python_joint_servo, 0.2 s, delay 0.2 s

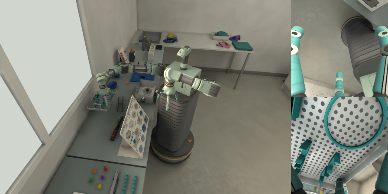R joints 100 48 -94 58 -126 118 32, 581 -452 168, 0 1 -100, -47 89 1, 142, tips 0 -102 130, 95 54 130, -94 54 132. L joints 122 25 -89 94 -105 127 -62, 438 89 345, 0 0 -100, 0 -100 0, 142, tips 0 82 147, 71 -41 147, -71 -41 147. Torso joints 325. Base. Camera 1297 517 1143, -63 -46 -63, -60 80 2
right.servo_j([1.751, 0.845, -1.647, 1.021, -2.191, 2.068, 0.564])
right.gripper.move(0.142)
right.move_thumb(0.000, -0.102, 0.130)
right.move_index(0.095, 0.054, 0.130)
right.move_middle(-0.094, 0.054, 0.132)
left.servo_j([2.129, 0.432, -1.551, 1.647, -1.827, 2.214, -1.082])
left.gripper.move(0.142)
left.move_thumb(0.000, 0.082, 0.147)
left.move_index(0.071, -0.041, 0.147)
left.move_middle(-0.071, -0.041, 0.147)
torso.move(0.325)
base.move(0.000, 0.000, 0.000)

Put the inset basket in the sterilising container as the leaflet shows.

right.servo_j([1.750, 0.842, -1.647, 1.014, -2.190, 2.068, 0.559])
right.move_thumb(0.000, -0.133, 0.097)
right.move_index(0.100, 0.069, 0.111)
right.move_middle(-0.100, 0.069, 0.112)
left.servo_j([2.127, 0.431, -1.553, 1.646, -1.828, 2.214, -1.083])
